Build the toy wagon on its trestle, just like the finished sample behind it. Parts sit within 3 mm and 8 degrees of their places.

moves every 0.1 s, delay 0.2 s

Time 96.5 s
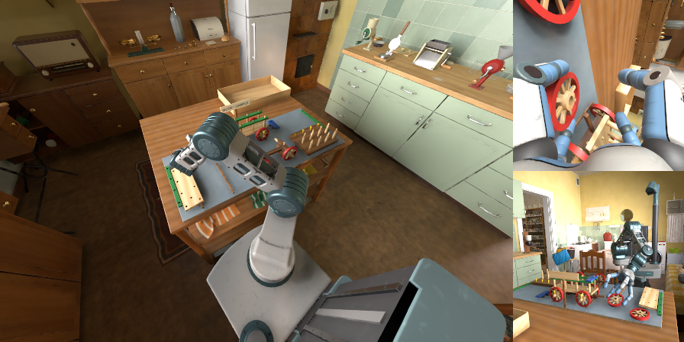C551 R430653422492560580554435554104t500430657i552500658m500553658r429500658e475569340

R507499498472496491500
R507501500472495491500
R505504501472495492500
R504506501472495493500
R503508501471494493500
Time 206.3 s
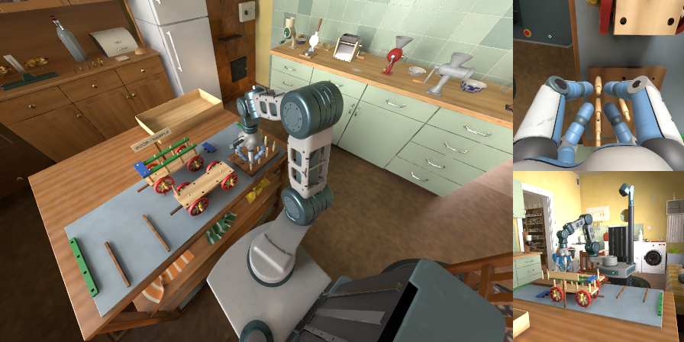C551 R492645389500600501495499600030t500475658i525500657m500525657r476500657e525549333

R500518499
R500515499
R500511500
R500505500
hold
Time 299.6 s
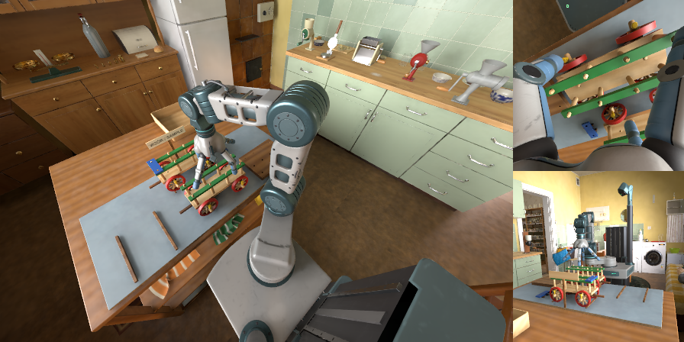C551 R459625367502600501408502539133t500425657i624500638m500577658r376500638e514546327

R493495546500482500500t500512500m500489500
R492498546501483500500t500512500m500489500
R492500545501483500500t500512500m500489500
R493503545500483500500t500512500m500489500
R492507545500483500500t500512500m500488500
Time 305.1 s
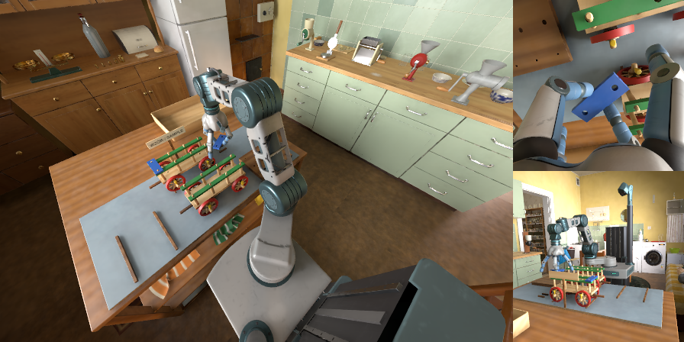C551 R455633402501600502407500538029t500476657i597500655m500524657r403500655e500553347

R499486464500528500500
R498488463500528500500
R498490462499528500500
R497491462499528500500
R495493462500528500500
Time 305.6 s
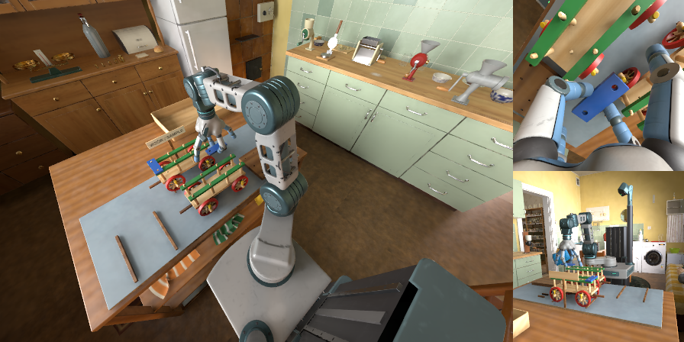C551 R455626383501600502438499579029t500476657i597500655m500524657r403500655e507548334

R494495462500529501500
R494496462500529501500
R493498463500528500500
R491499463499528500500
R490501463499528501500
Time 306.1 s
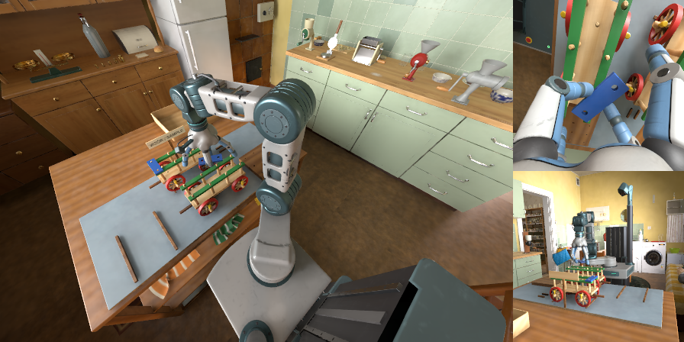C551 R452623363501600503486497599029t500476657i597500655m500524657r403500655e512546326

R489502463500528501500
R486504466500528500500
R483506471500529500500
R480508477500529501500
R477510482500528501500
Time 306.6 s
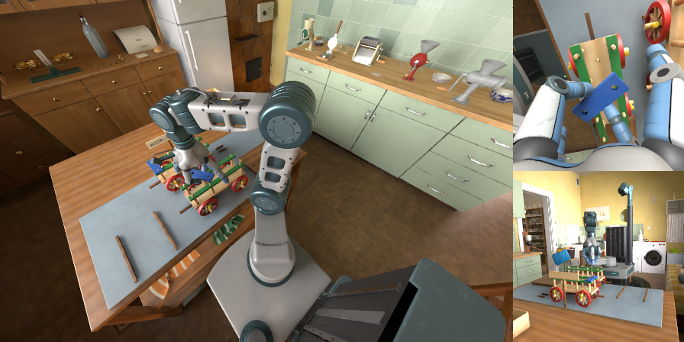C551 R445625345502600503537497593029t500476657i597500655m500524657r403500655e512546324

R476511487500526501500
R478510492500522501500
R485506496500515501500
R493502498500507500500
hold
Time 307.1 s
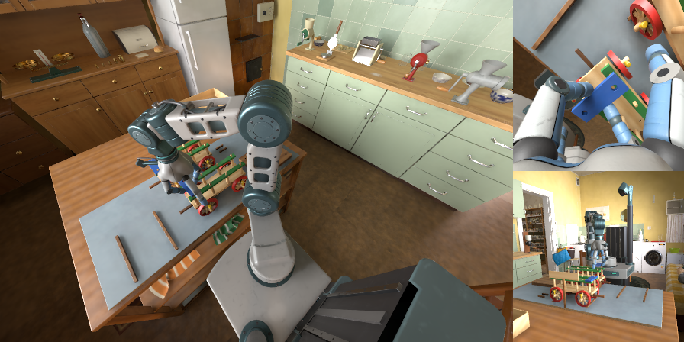C551 R434630339502600503572497569029t500476657i597500655m500524657r403500655e501546324

R500500500
hold
R500501500500500501500
R501505500
R501510500500500501500
R500513500500499501500
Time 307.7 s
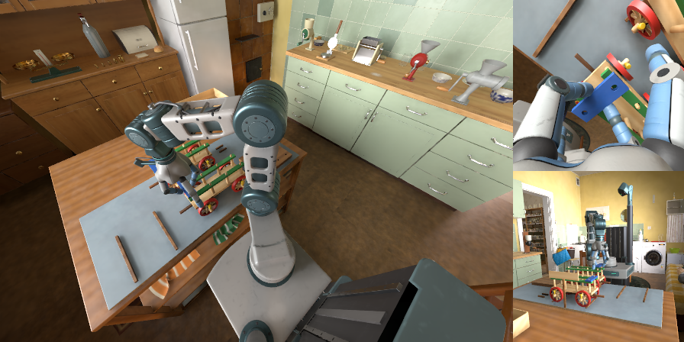C551 R433630339502600503573497568029t500476657i597500655m500524657r403500655e501546324

R500512500
R501507500
hold
R500500500
hold
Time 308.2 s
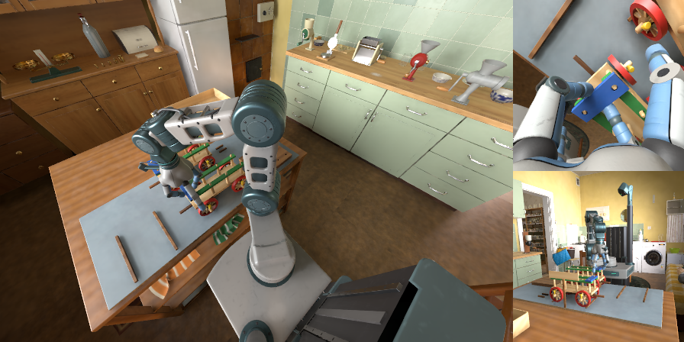C551 R434635339501600503573498569029t500476657i597500655m500524657r403500655e500546325

hold
Rt500504499m500492497
Rt500499500m500501500
Rt500498500m500502500
Rt500496500m500504500
Rt500490500i508500496m500510500r492500496
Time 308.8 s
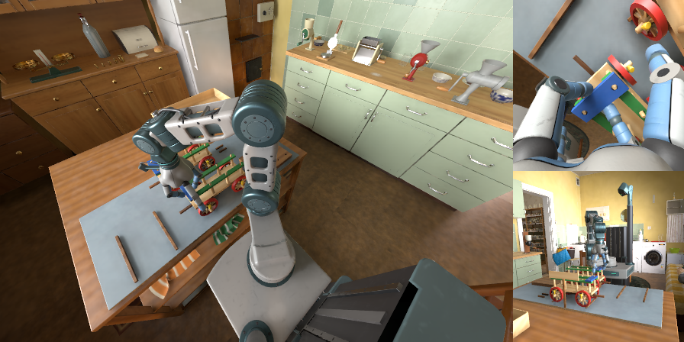C551 R434635339501600503573498569031t500475657i597500655m500525657r403500655e500546325

Ri517500491r483500491
Ri516500491r484500491
Ri517500488r483500488
Ri512500491r488500491
Ri509500493r491500493
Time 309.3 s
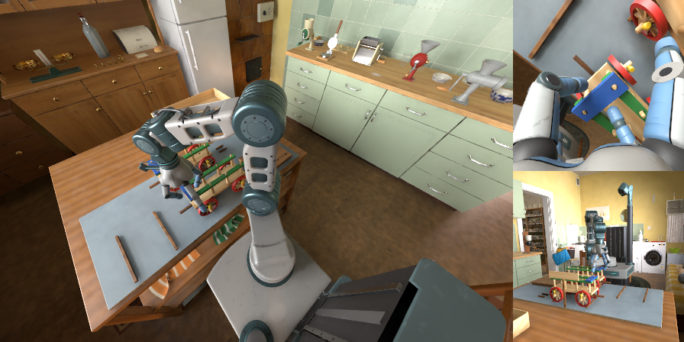C551 R434635339501600503573498569051t500465657i612500648m500535658r388500648e500546325

Ri505500496r495500496
hold
Ri501500499r499500499
R500498501
R503485502500501500500
R509472504500503500500e517499502
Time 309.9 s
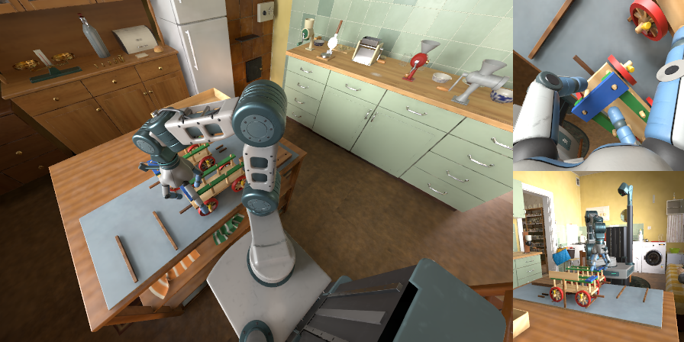C551 R434635339501600503573498569052t500465657i623500639m500536658r376500639e500546325

R525467509500506500500
R540470515500508500500
R548474519500510500500
R552478521500511499500
R554480522500510499500
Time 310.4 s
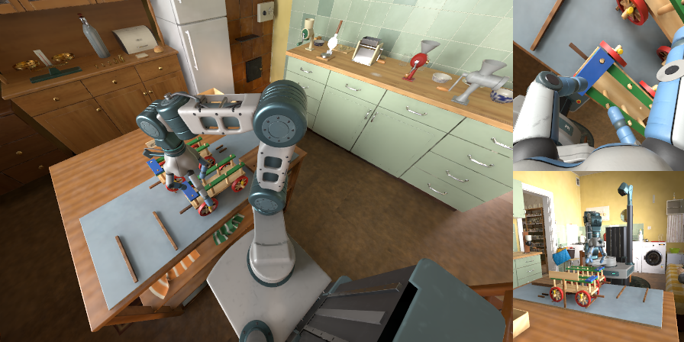C551 R446622343500600503579498562052t500465657i624500639m500536658r376500638e517546323

R554482522500510499500
R554483521500511499500
R554485521500511499500
R554488522500510499500
R553492522500510499500
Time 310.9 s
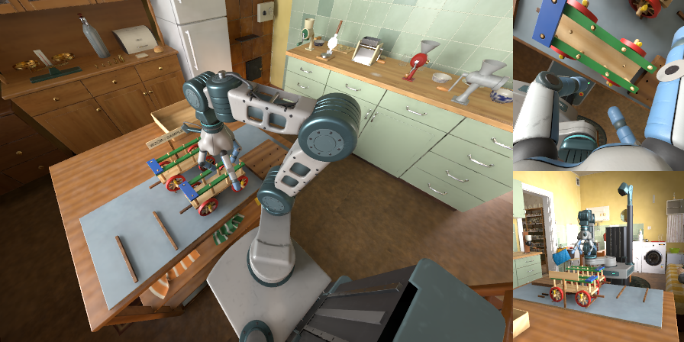C551 R474611354500600503589498545052t500465657i624500639m500536658r376500638e536549314

R545498519500509499500
R534502515500507499500
R518504509
hold
R500503501
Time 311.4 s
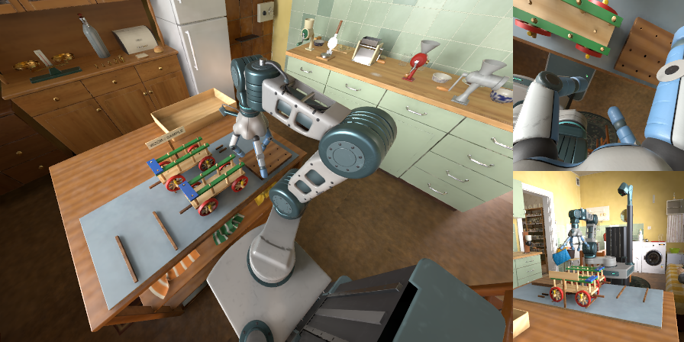C551 R497608363501600502595499531052t500465657i624500639m500536658r376500638e541549307

hold
hold
hold
hold
hold
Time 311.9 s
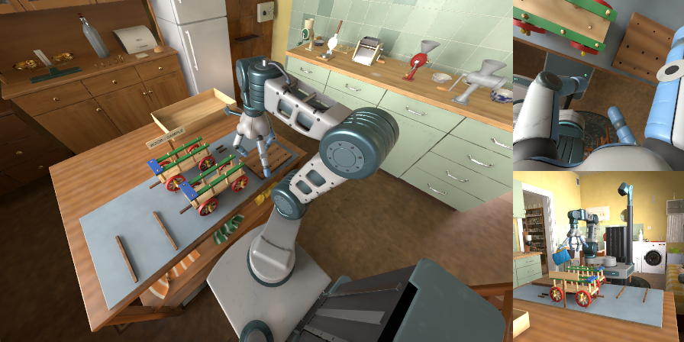C551 R497608364501600502595498531052t500465657i624500639m500536658r376500638e541549307

hold
hold
hold
hold
hold
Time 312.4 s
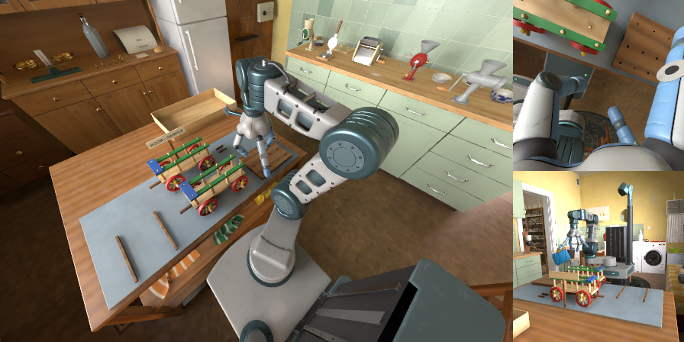C551 R497609364501600502595498531052t500465657i624500639m500536658r376500638e541549307

hold
hold
hold
hold
hold
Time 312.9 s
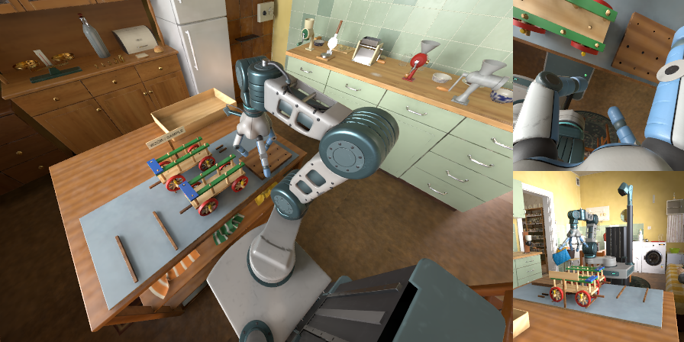C551 R497609364501600502595498531052t500465657i624500639m500536658r376500638e541549307

done
